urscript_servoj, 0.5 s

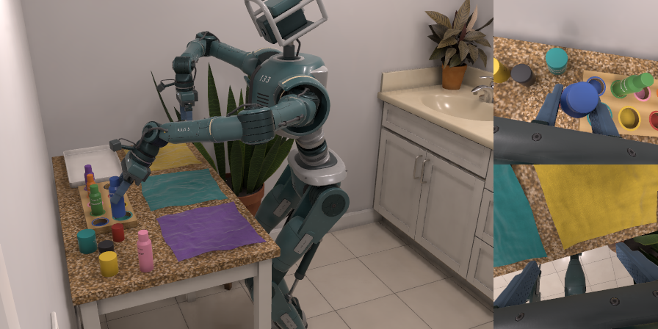R joints 110 50 -102 124 -78 86 -114, 365 -176 160, 0 0 -100, 11 -99 0, 110. L joints 106 55 -115 97 65 -53 59, 605 319 130, 61 6 -79, 10 -100 -1, 37. Torso joints 362. Base. Camera 478 1645 785, -17 -90 -40, -98 19 -1
servoj([1.9143, 0.8742, -1.7786, 2.1597, -1.3584, 1.4992, -1.9968]) # right
rq_move(0) # right
servoj([1.8414, 0.9648, -2.0094, 1.6880, 1.1300, -0.9227, 1.0242]) # left
rq_move(170) # left
set_torso([0.362])
set_base([0.000, 0.000, 0.0000])

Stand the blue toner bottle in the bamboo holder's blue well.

servoj([1.7463, 0.7501, -1.9657, 1.4557, 1.1618, -0.8761, 1.0042]) # left
rq_move(176) # left
set_base([0.000, 0.000, 0.0001])
